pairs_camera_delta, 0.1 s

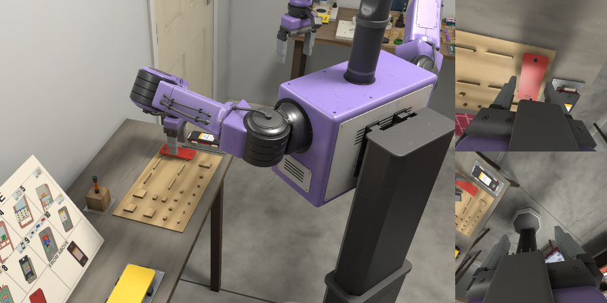R 199 -289 1386, -3 80 61, 82 -33 47, 94. L -166 -22 1532, -3 79 61, 29 -57 76, 60. Base. Camera 962, 3 -80 -61

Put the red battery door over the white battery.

R: position x=+0 y=+0 z=+0 | L: position x=+1 y=+10 z=+8 rotation rx=-0.1 ry=+0.4 rz=+0.3 | base forward=+0 left=+0 turn_left=+0.0
